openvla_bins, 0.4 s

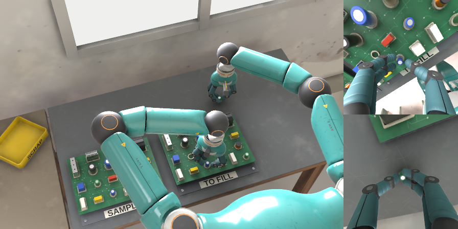R 181 -64 1572, -1 57 82, -100 5 -4, 3, tips 0 -10 144, 12 10 145, -12 11 146. L 119 154 1392, -2 55 83, 90 38 -23, 18, tips 0 18 145, 12 -17 146, -12 -18 147. Base. Camera 1289, 1 -56 -83

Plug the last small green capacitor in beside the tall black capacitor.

128 128 128 128 128 128 0 128 127 128 128 129 128 128 128 128 123 120 121 127 130 127 38 128 128 128 128 128 129 128 128 128 128 128 128
